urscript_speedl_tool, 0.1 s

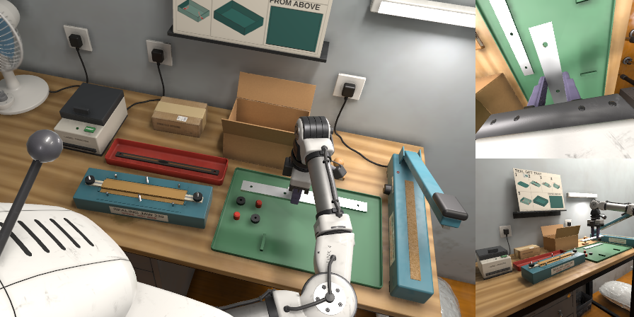R 191 830 638, 0 100 0, -21 0 -98, 31. Base. Camera 945, 4 74 67, 100 -5 0

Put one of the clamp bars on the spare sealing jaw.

speedl(in_tool([-0.239, 0.045, -0.022, 0.00, 0.00, 0.00]), a=5)
rq_move(205)
set_base([0.000, 0.000, 0.00])
